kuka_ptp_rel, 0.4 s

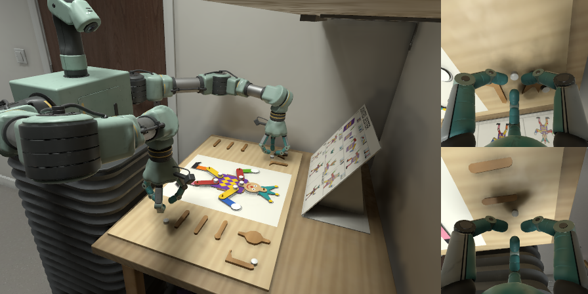R joints 105 26 -104 130 -111 90 23, 352 -81 70, 0 0 -100, -62 -78 0, 25, tips 0 -21 133, 18 10 132, -18 11 132. L joints 87 55 -89 74 123 -107 -22, 551 441 35, 0 0 -100, -27 96 0, 26, tips 0 21 133, 18 -10 133, -18 -11 133. Torso joints 319. Base. Camera 703 -594 547, -31 84 -44, 93 37 4

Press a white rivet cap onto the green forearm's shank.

R: GRIP(24.8)
L: PTP_REL {A1 -2.29, A2 0.04, A3 0.70, A4 -0.36, A5 -1.83, A6 2.88, A7 -1.29}
L: GRIP(8.4)
L: SET_thumb({thumb_x 0.0, thumb_y -5.1, thumb_z -2.4})
L: SET_index({index_x -6.8, index_y 3.3, index_z -3.3})
L: SET_middle({middle_x 6.2, middle_y 4.3, middle_z -3.3})
